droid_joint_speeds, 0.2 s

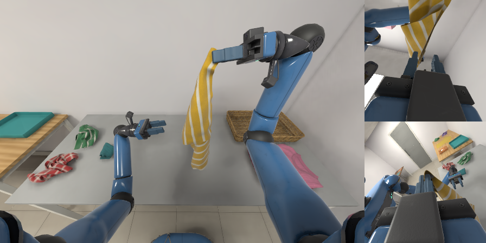R joints 13 68 107 107 -99 21, 466 -90 1512, -8 99 -14, 90 1 -43, 2. L joints 11 23 98 111 -96 124, 521 94 1202, -8 -96 26, 100 -8 1, 36. Torso joints 668. Base. Head 0 42. Camera 114 0 1601, 74 0 -67, 0 -100 0

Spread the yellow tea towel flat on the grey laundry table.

[0.00, 0.00, 0.00, 0.00, 0.00, 0.00, 1.00, 0.00, 0.00, 0.00, 0.00, 0.00, 0.00, 0.62, 0.000, 0.000, 0.000, 0.00, 0.00, 0.00]
